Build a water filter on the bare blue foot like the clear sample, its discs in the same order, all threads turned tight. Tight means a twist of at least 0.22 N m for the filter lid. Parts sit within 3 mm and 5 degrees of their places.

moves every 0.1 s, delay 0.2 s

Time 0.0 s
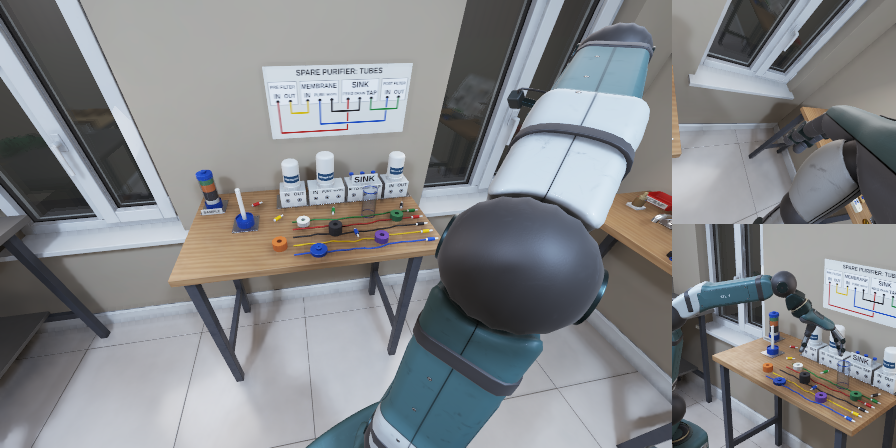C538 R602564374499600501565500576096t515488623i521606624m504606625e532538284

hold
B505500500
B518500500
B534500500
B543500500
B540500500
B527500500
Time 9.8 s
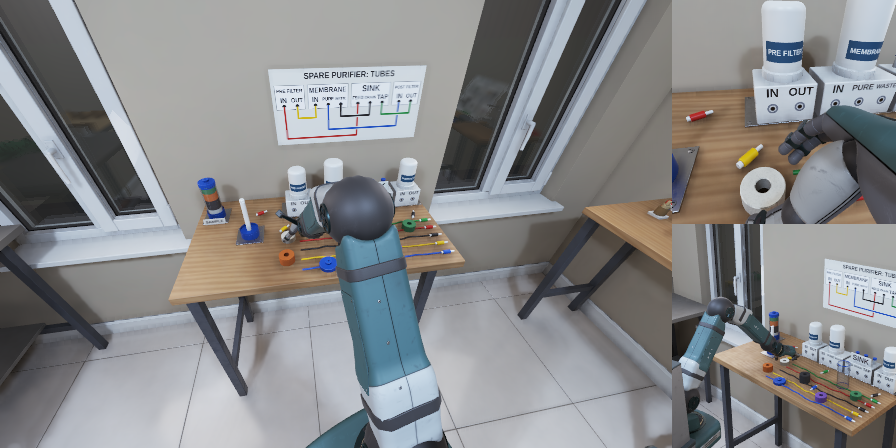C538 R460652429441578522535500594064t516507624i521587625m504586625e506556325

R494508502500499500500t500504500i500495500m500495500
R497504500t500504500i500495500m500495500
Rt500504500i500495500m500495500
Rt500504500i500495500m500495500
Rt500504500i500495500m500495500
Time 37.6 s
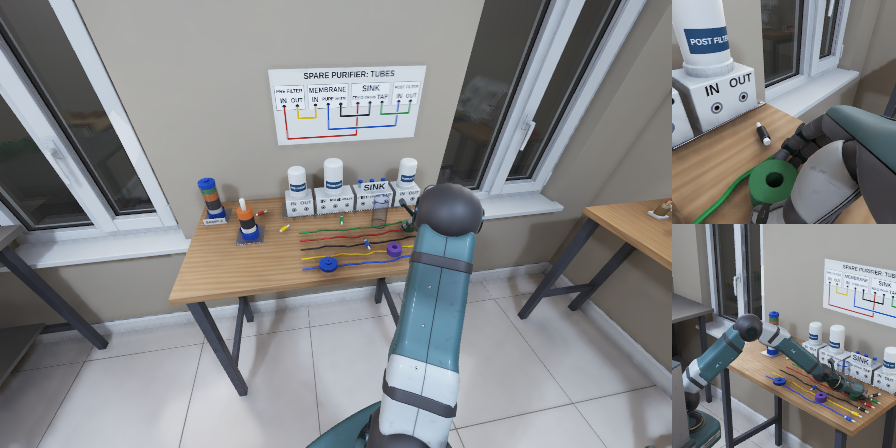C538 R569655445466577554585500553047t515513624i521575625m504574625e543562333

Rt501520497i500489498m500495499
R500498500t501519497i499487498m500493499
R500489500m500492498
R499478500
R496465500500499500500
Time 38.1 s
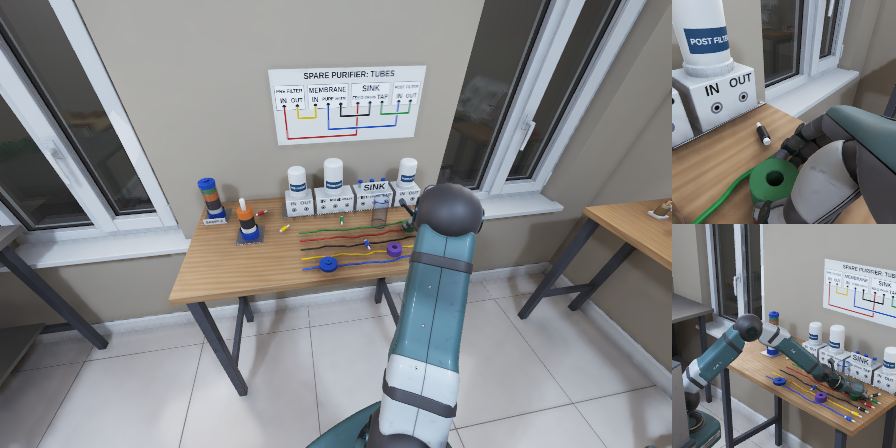C538 R569654445466577554585500553043t515517624i521574625m504574625e542562332

R491454500
R485449499500498500500
R480450499500497500500
R477451499500496500500
R474452499500496500500
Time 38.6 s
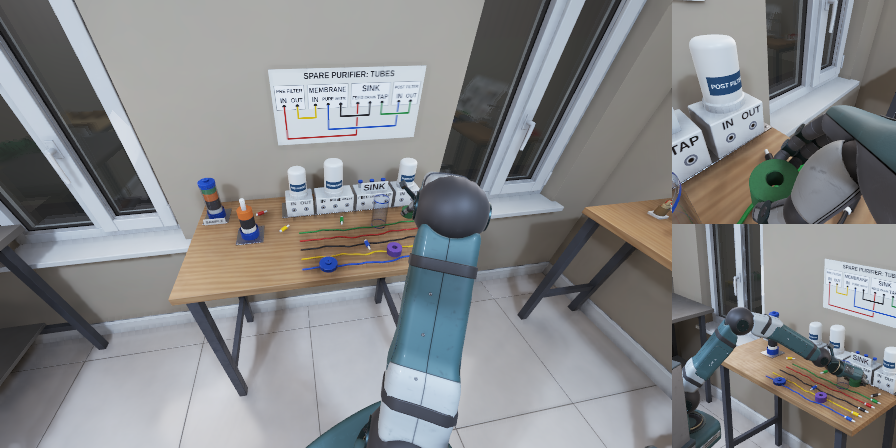C538 R564633445465577553583500555042t515516624i521574625m503574625e538553323

R468455498500495500500
R463460498500494500500
R457468498500493500500
R452475498500492500500
R448484498500491500500
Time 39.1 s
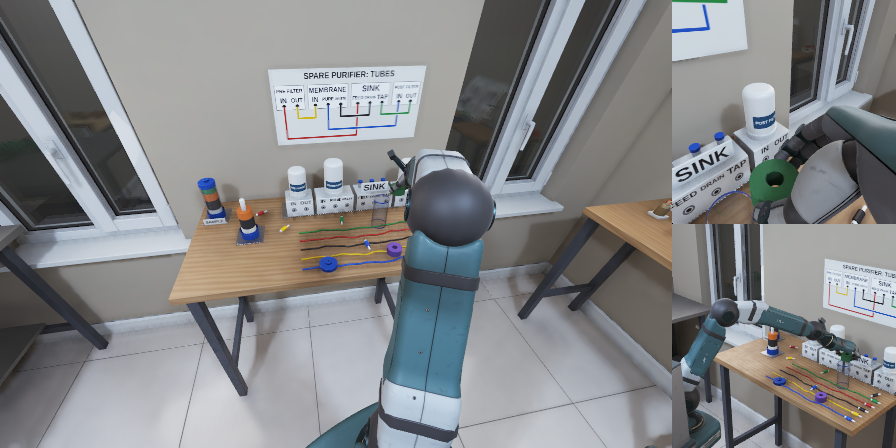C538 R549611443460577550578500562042t515516624i521574625m503574625e531547314

R445492497500491500500
R444497497500491500500
R444499497500491500500
R444500497500490500500
R444500497500490500500
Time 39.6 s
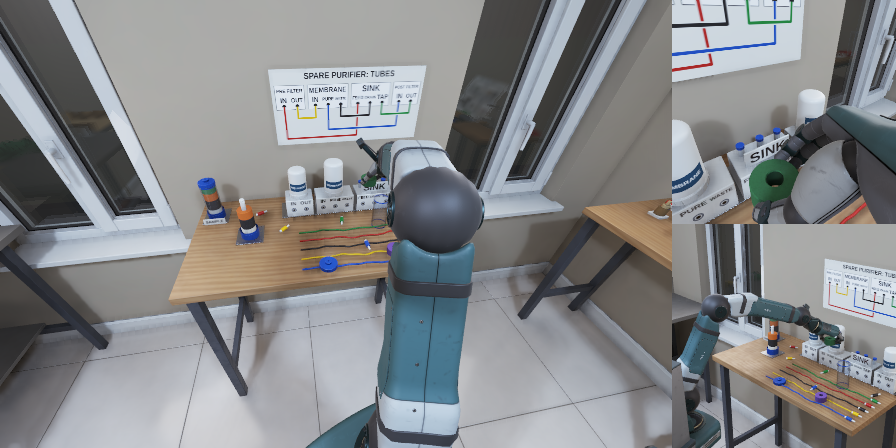C538 R522605442453577543567500574042t515516624i521574625m503574625e525545310

R444500497500491501500
R444500497500491501500
R443500497500490500500
R443500497500490500500
R444500497500491500500
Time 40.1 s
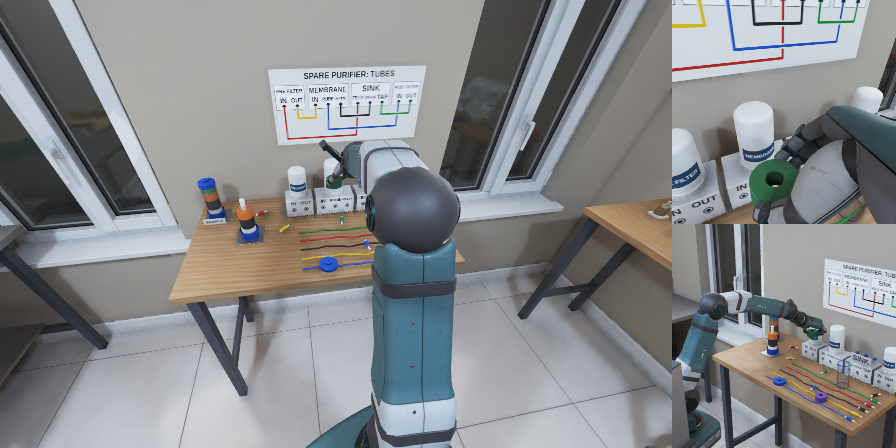C538 R496605440447577536555500583042t515516624i521574625m503574625e520545311

R444500496500491501500
R444500496500491500500
R444500496500491500500
R444501497500491500500
R444503496500492501500
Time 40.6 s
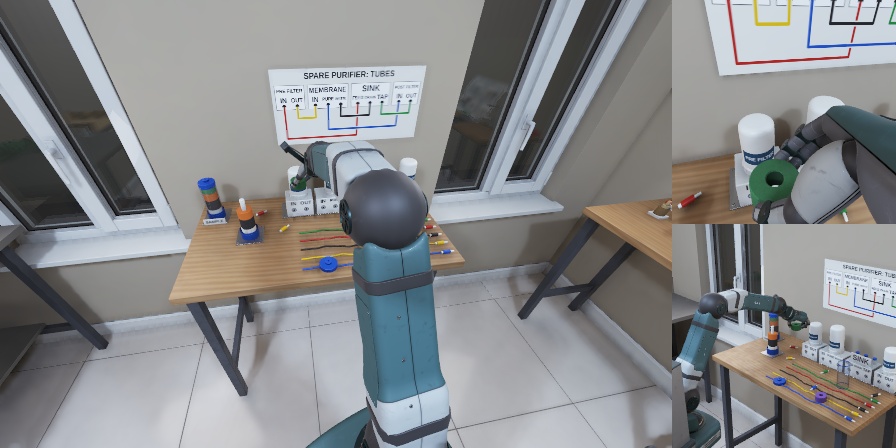C538 R468605438442577526541500591042t515516624i521574625m503574625e513547314

R445506496500492501500
R446508496500492500500
R447511497500492500500
R452513497500493500500
R463511497500495501500
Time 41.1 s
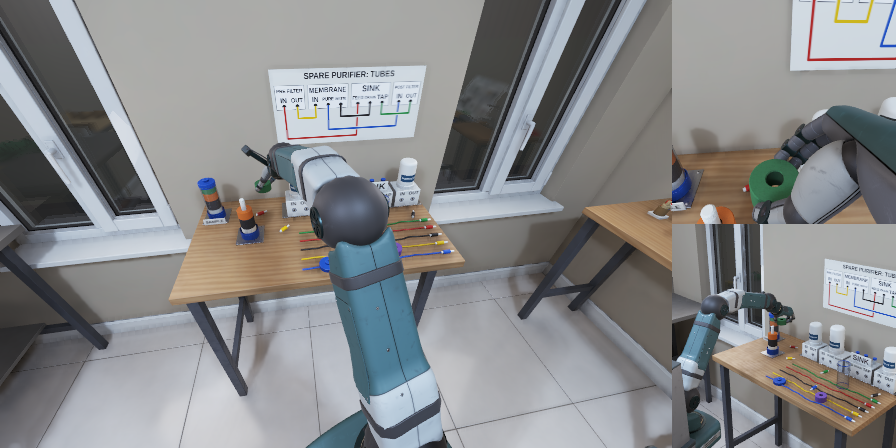C538 R439607436439577516526500597042t515516624i521574625m503574625e503553320

R474508498501497501500
R487504499
R495502499500499500500
hold
hold
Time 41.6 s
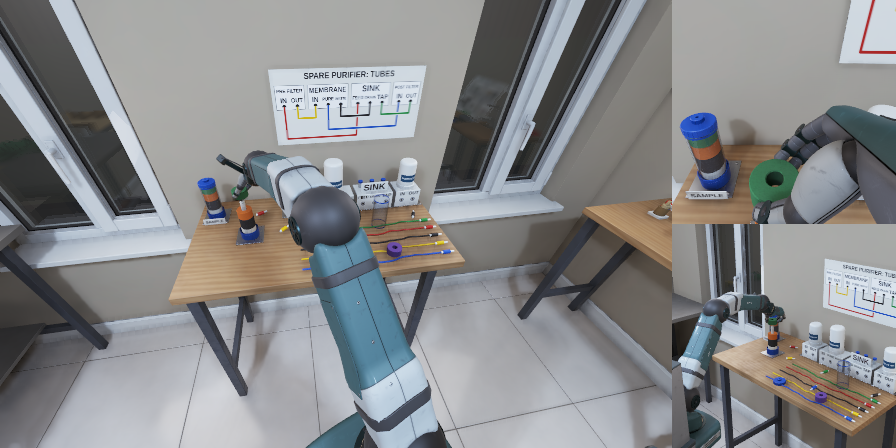C538 R422612435437577512518500598042t515516624i521574625m503574625e496559324

R501504501
R502508501500500499500
R502511501
R501512500
R500515500
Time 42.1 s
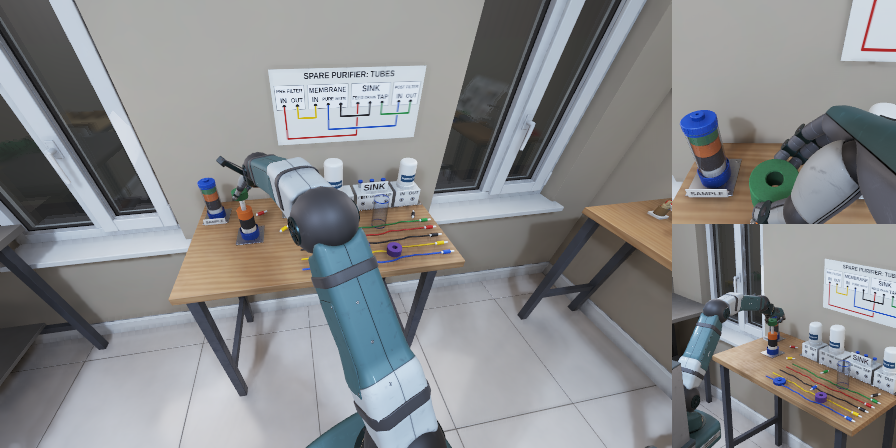C538 R422615435438578511518500598042t515516624i521574625m503574625e496560325

R500518500
R500519500
R500515500
R500508500
hold
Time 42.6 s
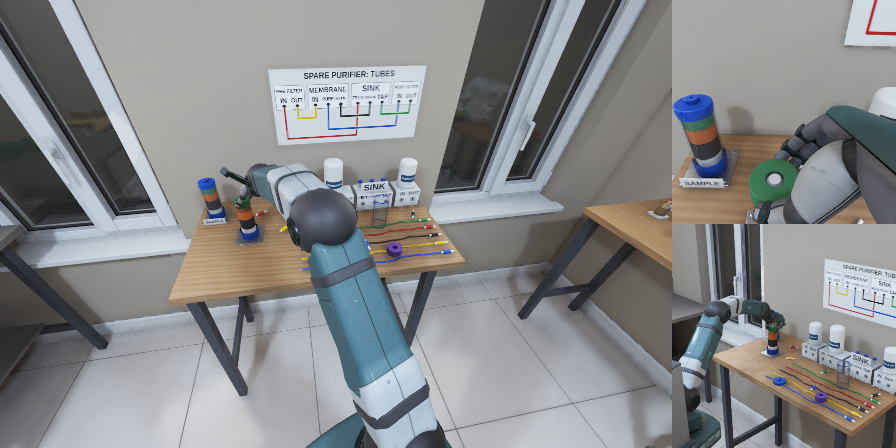C538 R423622435438578511518500598042t515516624i521574625m503574625e495561326

hold
hold
R500501500t500510499i500493499m501497499
R500502500t500501500i500499500m500499500
R500503500t500498500i500502500m500502500
R501501500t500496500i500504500m500504500
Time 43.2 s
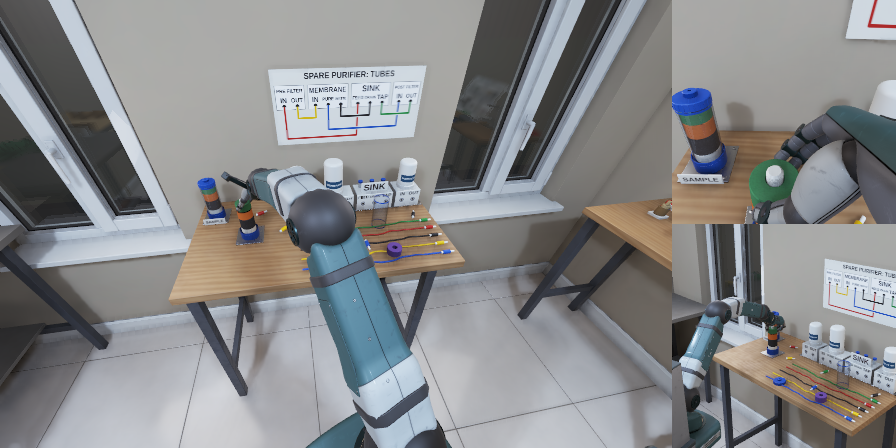C538 R422625435438578511518500598044t514515625i521574626m504574625e495562327

R505496499t500491500i500512500m500512500
R510489498500501500500t501479499i500523499m500523499
R519479497500502500500t501482500i500520500m500520500
R528472496500504500500t501489500
R540475498500505500500
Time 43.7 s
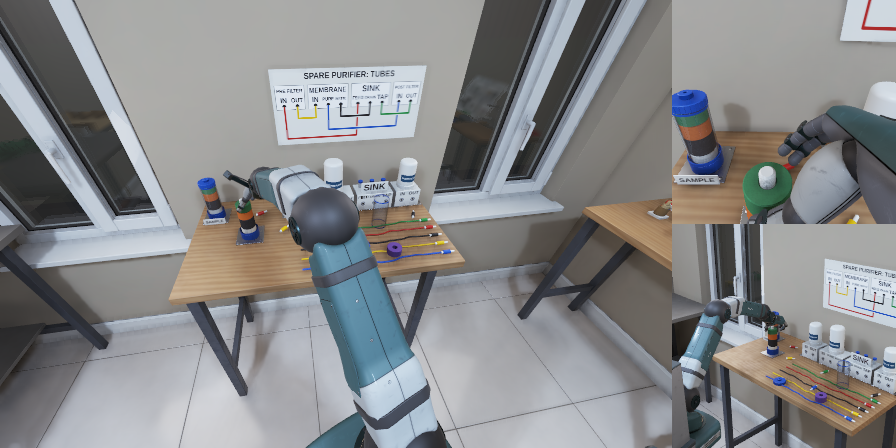C538 R425622435438578512519500598075t515501625i521592626m504591625e496560326

R548484500500507500500
R552495503499508500500
R553501504499508500500
R554504505500508500500
R555504505500508500500
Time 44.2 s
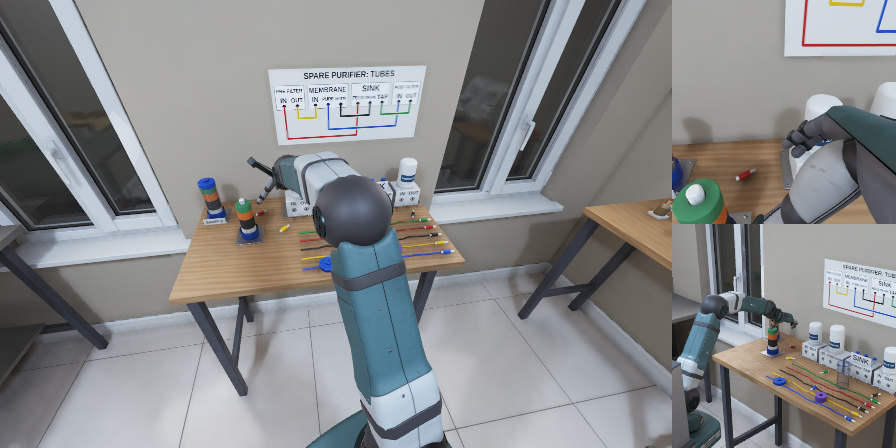C538 R448614435440578519530500595089t515495625i521599626m504599625e505552319

R555504505500509500500
R554504505500509500500
R554504505500509500500
R555504504500509500500
R556505504500509500500
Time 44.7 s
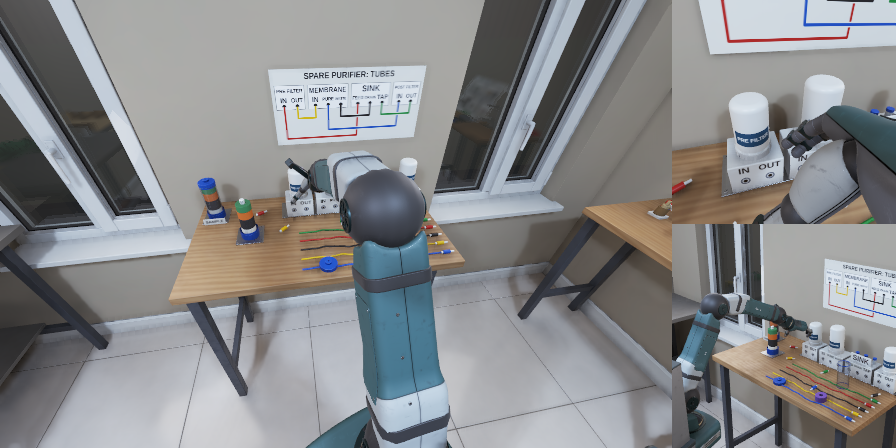C538 R475616437443577528544500590089t515495625i521599626m504599625e514548315

R555504505500509500500
R554504505500509500500
R555504505500509500500
R555504504500509500500
R555505504500509500500
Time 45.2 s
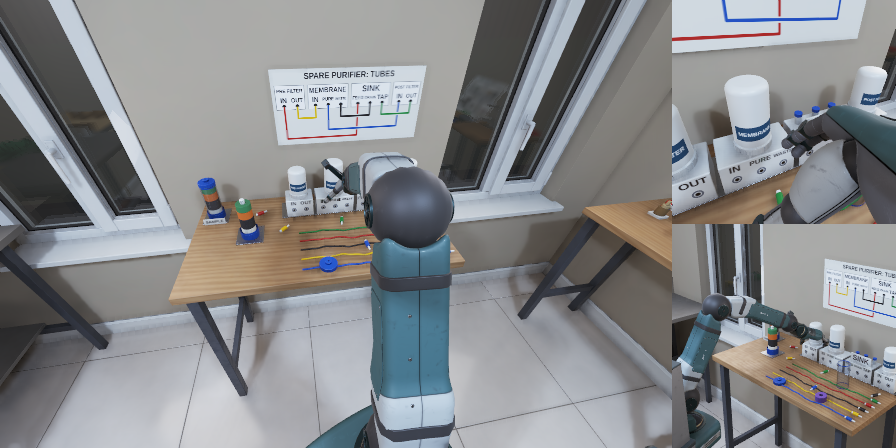C538 R506618440449577538560500580089t515495625i521599626m504599625e522546314

R555505504500509500500
R555504505500509500500
R553504505500509500500
R550504504500508500500
R539503503500506500500
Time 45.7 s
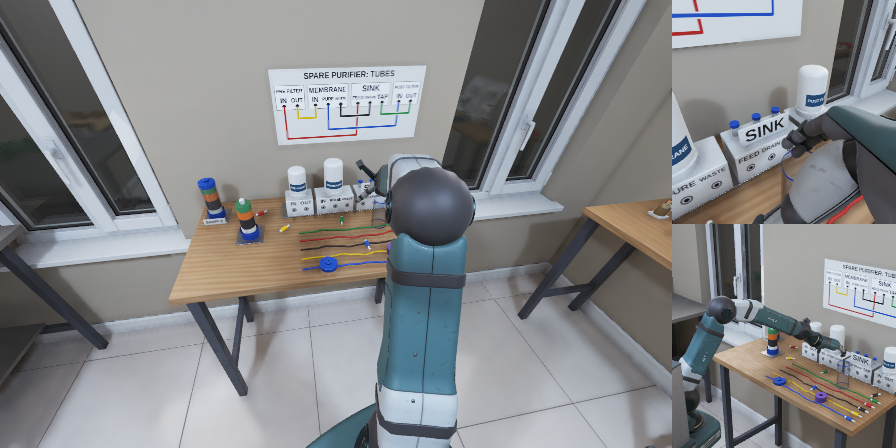C538 R533621443456577546573500569089t515495625i521599626m504599625e529548316

R528502501500504500500
R515501500
R507500500500501500500
hold
hold
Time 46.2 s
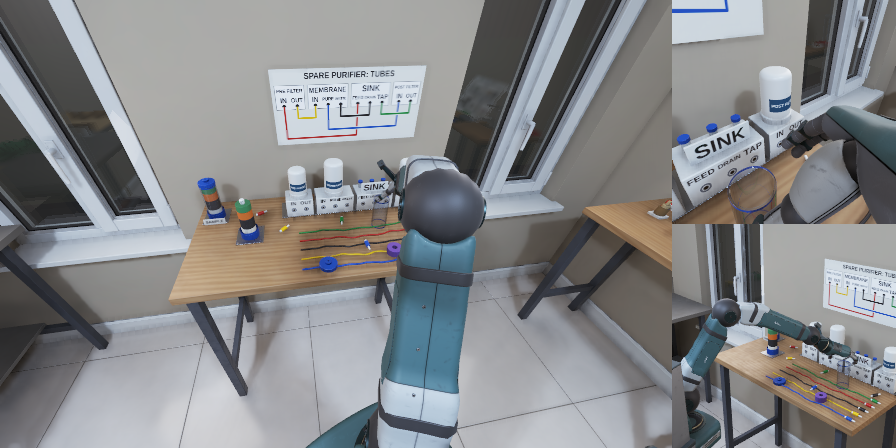C538 R546622444459577549577500564089t515495625i521599626m504599625e532549318

R499506503t500504500i500496500m501495500
R497513507501499500500
R496520511m500495500
R495522512500499500500t500503500i500497500m500495500
R494520511500498500500t500503500i500497500m500495500
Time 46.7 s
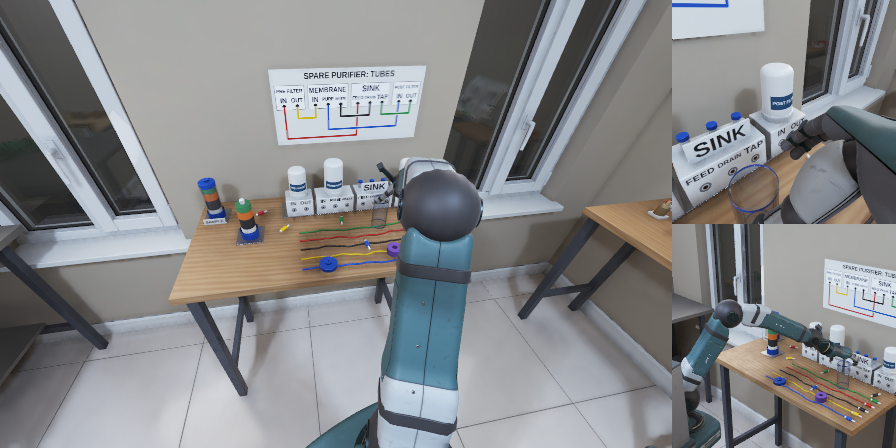C538 R545626447459577549577500564081t516498625i521595626m504594625e532551321

R493516510t500503500i500497500m500495500
R494513508500499500500t500503500i500497500m500495500
R495510506500499500500t499503500i500497500m500495500
R497506504t499503500i500497500m500495500
Rt500503500i500497500m500495500
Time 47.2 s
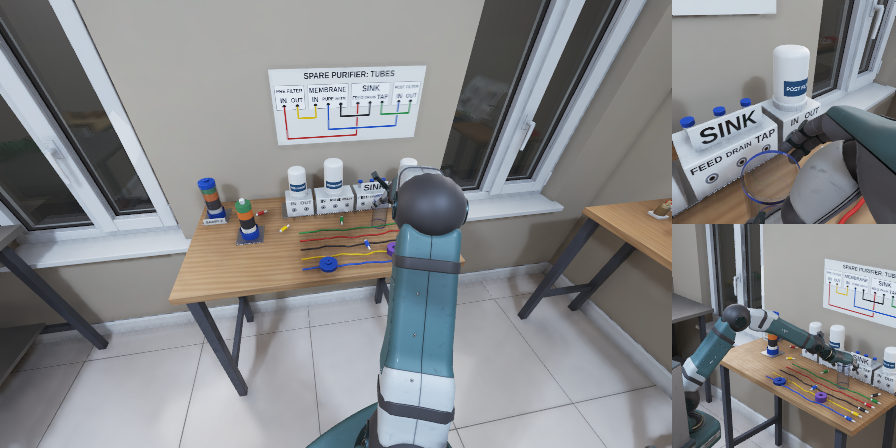C538 R542635451458577548575500566071t515503625i521591626m504587625e532556328

Rt500503500i500497500m500495500
Rt500503500i500497500m500495500
Rt500503500i500496500m500495500
Rt500503500m500495500
Rt500503500i500496500m500495500
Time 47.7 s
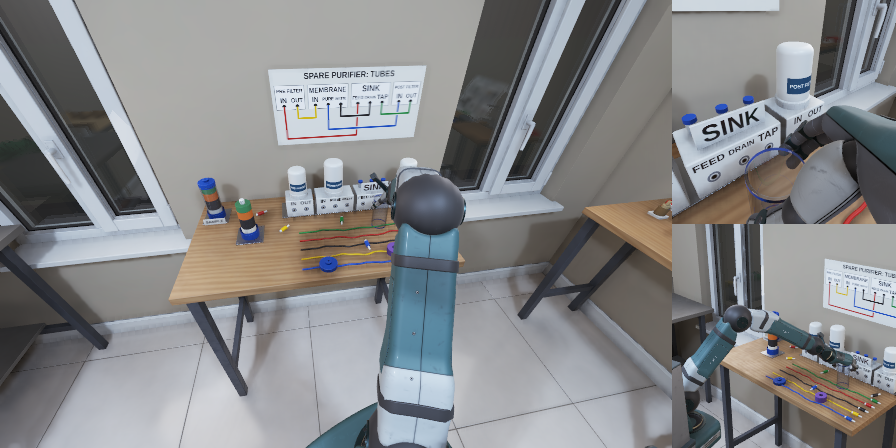C538 R542635452458577548575500566061t515507625i521586626m504579625e532556328

Rt500503500i501496500m500495500
Rt500499500i501491500m500500499
Rt500503500i500499500m500498500
Rt500511500i500497500m500496499
Rt501518499i499494499m500494499
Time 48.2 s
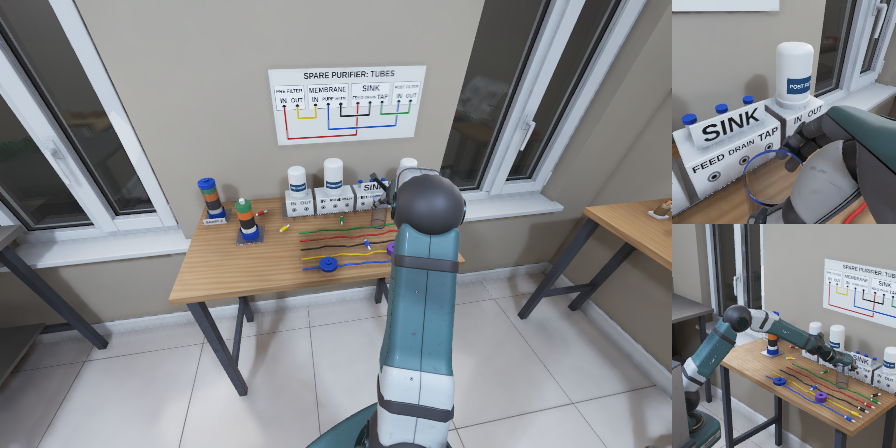C538 R542635452458577548575500566055t515507625i521578626m504577625e532556328

R500498500t501518498m500493498
R500489500t500519497i500490498m500488497
R497478500t500519497m500487497
R487467498500498500500
R475463496500496500500
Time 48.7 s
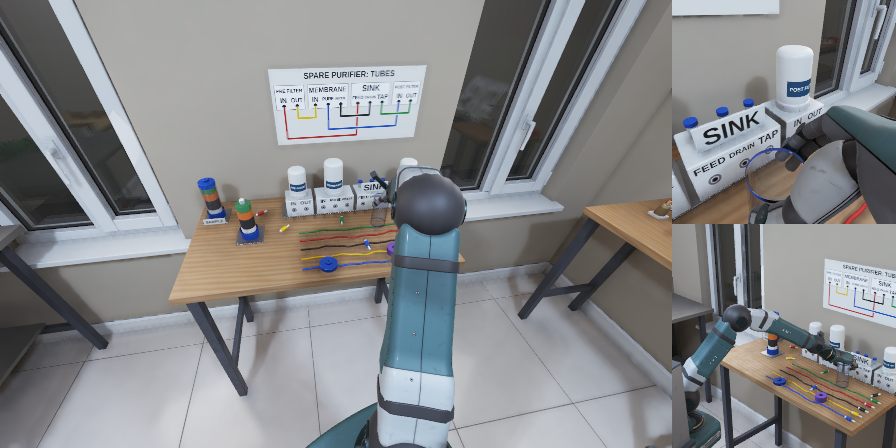C538 R541631452458577548575500566050t516511625i521576625m504576626e532555326

R462467495500494500500
R452473494500492500500
R448477494500491500500
R448478493500491500500
R448478493500491500500
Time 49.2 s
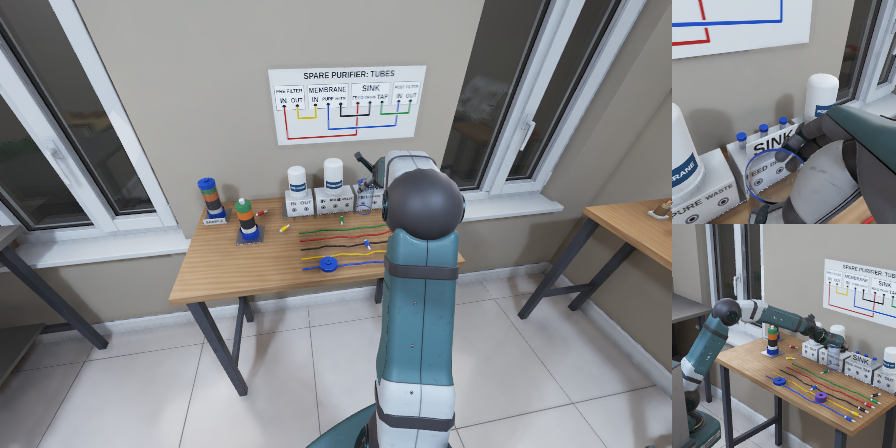C538 R524616449454577544568500573050t516511625i521576625m504576626e527550320

R447478493500491500500
R446478493500491501500
R446478493500491501500
R446478494500491500500
R447479494500491500500
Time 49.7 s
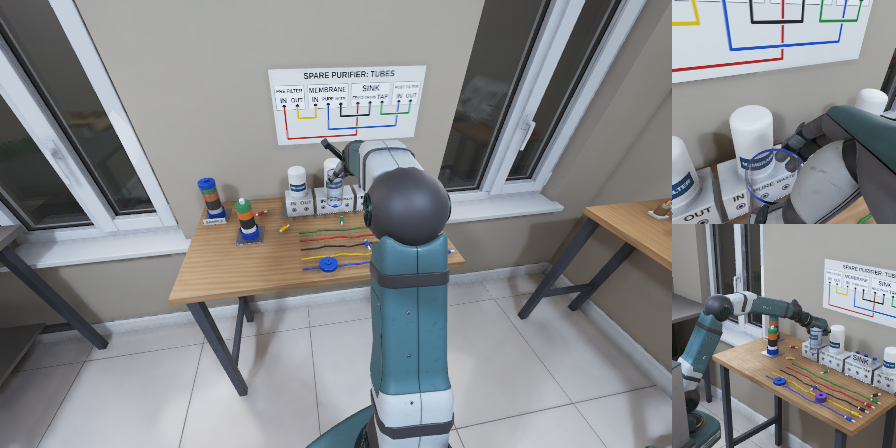C538 R495604445447577535555500584050t516511625i521576625m504576626e519547315

R447478493500491500500t499520497m501488497
R447478493500492501500
R447478493500492501500
R447478493500491500500
R448478493500491500500
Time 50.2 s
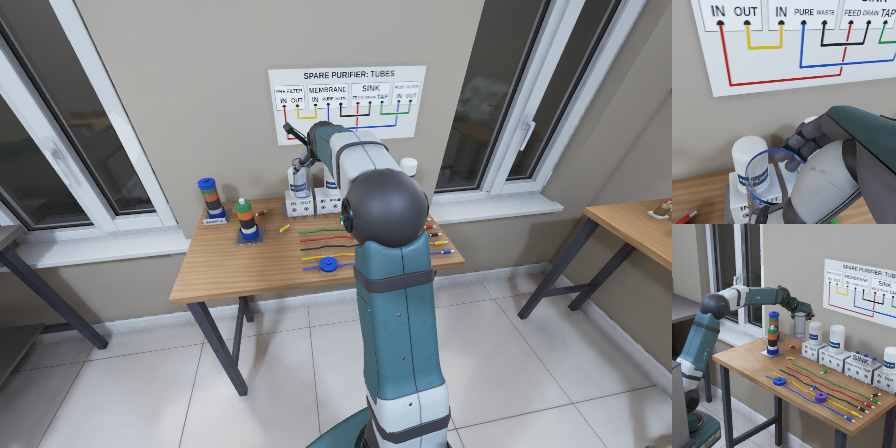C538 R468593442442577526541500591050t515511624i521576625m504576626e513548315

R451480493500492500500
R461485495500494501500
R472489496500496501500
R486494497
hold
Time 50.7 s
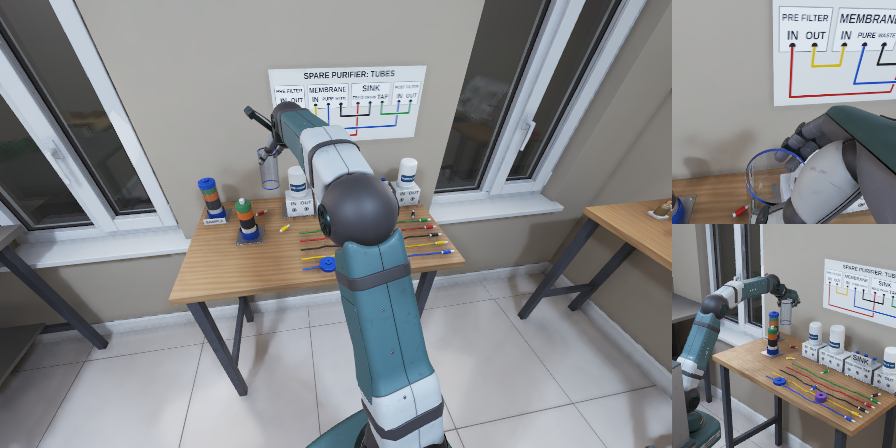C538 R448584439440577519531500595050t515511624i521576625m504576626e507551318

R499500500
hold
R498500500
R492503499500498500500
R484507498500497499500
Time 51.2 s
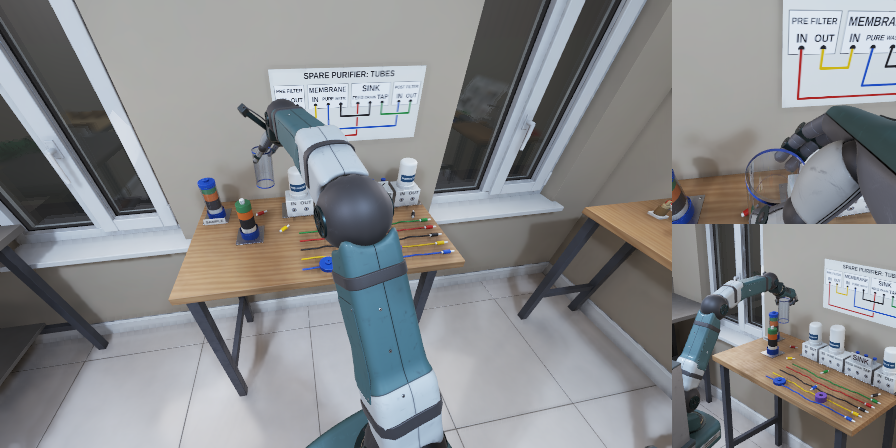C538 R445583438439577519530500595050t515511624i521576625m504576626e506551319

R476511498500495498500
R471512498500494498500
R468513497500494498500
R468513497500494499500
R471514497500495499500
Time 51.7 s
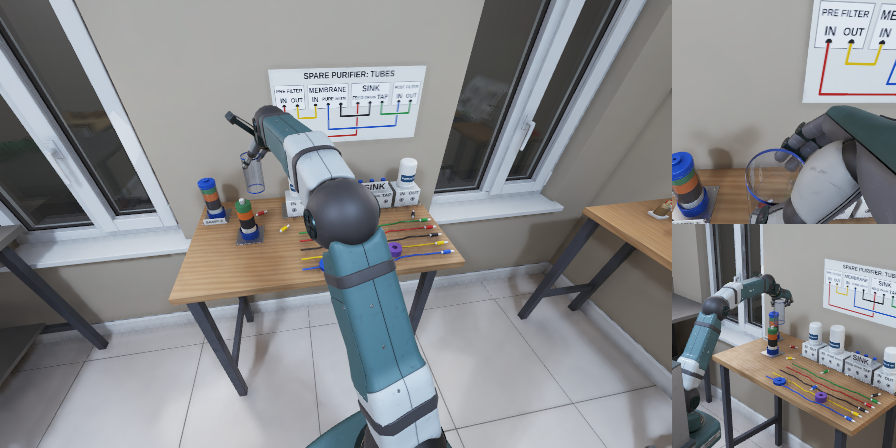C538 R434588437440579514522500597050t515511624i521576625m504576626e502554321

R474516497500495499500
R483516499
R492515499
R498513499
R500512499
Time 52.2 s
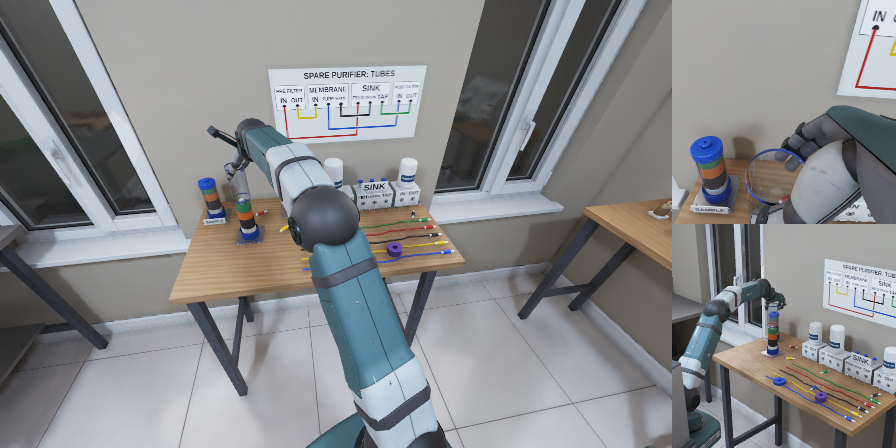C538 R422596436441580510515499599050t515511624i521576625m504576626e496559325

R500509500
R500507500
hold
hold
R501500500
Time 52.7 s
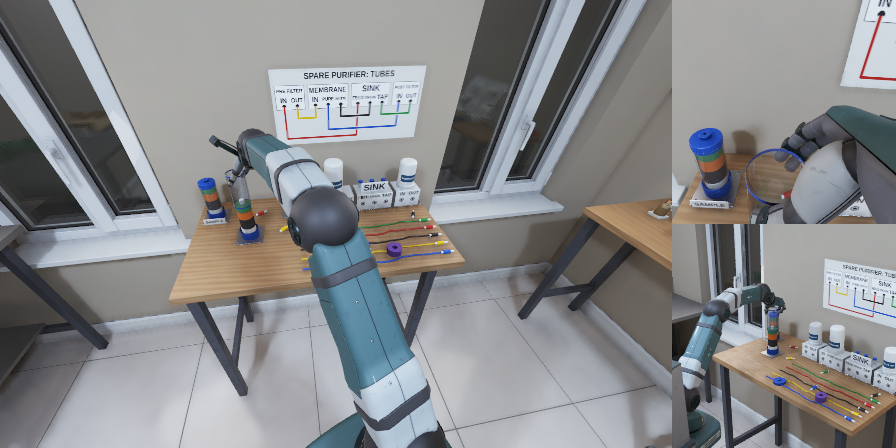C538 R422601436441580510515499599050t515511624i521576625m504576626e495560325

hold
R500501500t501520498
R500508500
R500518500
R500528500
